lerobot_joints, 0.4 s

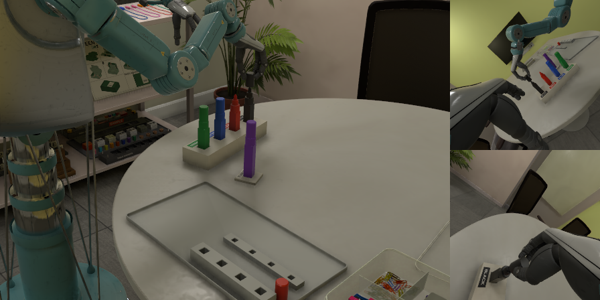R joints 47 12 -30 83 6 -85 38, 614 -176 195, 1 -1 -100, 98 -20 1, 18, tips 16 29 124, 21 62 125, 4 63 126. L joints 68 23 -52 56 101 -69 -65, 592 103 234, 4 -26 -97, -17 95 -26, 96, tips 15 12 123, 21 -106 124, 4 -106 125. Torso joints 353. Base. Camera -444 -1375 747, 56 69 -45, 78 -62 2
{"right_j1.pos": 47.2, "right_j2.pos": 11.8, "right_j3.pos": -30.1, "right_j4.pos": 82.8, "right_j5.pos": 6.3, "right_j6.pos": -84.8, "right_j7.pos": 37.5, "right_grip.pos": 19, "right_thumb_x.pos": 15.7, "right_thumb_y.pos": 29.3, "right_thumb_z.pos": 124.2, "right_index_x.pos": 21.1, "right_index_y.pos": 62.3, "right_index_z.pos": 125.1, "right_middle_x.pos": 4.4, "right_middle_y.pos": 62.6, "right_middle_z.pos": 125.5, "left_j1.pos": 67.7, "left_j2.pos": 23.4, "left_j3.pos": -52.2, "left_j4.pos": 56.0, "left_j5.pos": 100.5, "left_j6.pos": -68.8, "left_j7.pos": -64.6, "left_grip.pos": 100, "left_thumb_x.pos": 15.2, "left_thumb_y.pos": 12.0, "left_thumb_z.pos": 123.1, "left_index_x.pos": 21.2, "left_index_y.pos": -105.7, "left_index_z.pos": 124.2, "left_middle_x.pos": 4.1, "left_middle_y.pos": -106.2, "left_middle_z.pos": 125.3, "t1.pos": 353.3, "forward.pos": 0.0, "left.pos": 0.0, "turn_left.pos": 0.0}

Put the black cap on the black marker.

{"right_j1.pos": 47.2, "right_j2.pos": 11.6, "right_j3.pos": -30.3, "right_j4.pos": 81.6, "right_j5.pos": 6.1, "right_j6.pos": -84.1, "right_j7.pos": 37.5, "right_grip.pos": 4, "right_thumb_x.pos": 16.5, "right_thumb_y.pos": 39.0, "right_thumb_z.pos": 121.9, "right_index_x.pos": 20.6, "right_index_y.pos": 56.4, "right_index_z.pos": 123.4, "right_middle_x.pos": 4.7, "right_middle_y.pos": 59.3, "right_middle_z.pos": 124.2, "left_j1.pos": 67.7, "left_j2.pos": 23.4, "left_j3.pos": -52.2, "left_j4.pos": 56.0, "left_j5.pos": 100.5, "left_j6.pos": -68.8, "left_j7.pos": -64.6, "left_grip.pos": 100, "left_thumb_x.pos": 15.2, "left_thumb_y.pos": 12.0, "left_thumb_z.pos": 123.1, "left_index_x.pos": 21.2, "left_index_y.pos": -105.6, "left_index_z.pos": 124.2, "left_middle_x.pos": 4.1, "left_middle_y.pos": -106.2, "left_middle_z.pos": 125.3, "t1.pos": 353.3, "forward.pos": 0.2, "left.pos": 0.1, "turn_left.pos": 0.0}
